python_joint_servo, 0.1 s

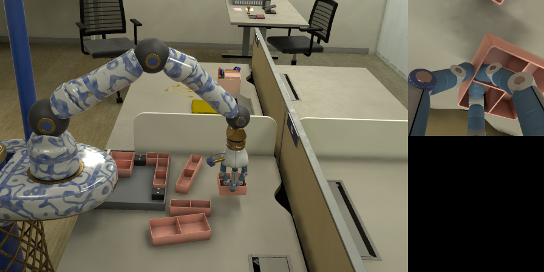R joints -11 52 2 82 -2 46 -77, 595 119 841, 0 0 -100, -2 100 0, 1, tips 0 -10 145, 5 3 145, -9 5 145. Torso joints 553. Base. Camera 523 -1145 1664, -2 89 -45, 100 4 4
arm.servo_j([-0.195, 0.913, 0.038, 1.424, -0.040, 0.804, -1.349])
arm.gripper.move(0.001)
arm.move_thumb(0.000, -0.010, 0.145)
arm.move_index(0.005, 0.003, 0.145)
arm.move_middle(-0.009, 0.005, 0.145)
torso.move(0.553)
base.move(0.000, 0.000, 0.000)

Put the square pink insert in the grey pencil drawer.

arm.servo_j([-0.196, 0.911, 0.038, 1.427, -0.040, 0.802, -1.348])
arm.gripper.move(0.000)
arm.move_thumb(0.000, -0.002, 0.141)
arm.move_index(-0.006, -0.004, 0.138)
arm.move_middle(0.002, -0.001, 0.139)
base.move(-0.018, 0.010, 0.000)
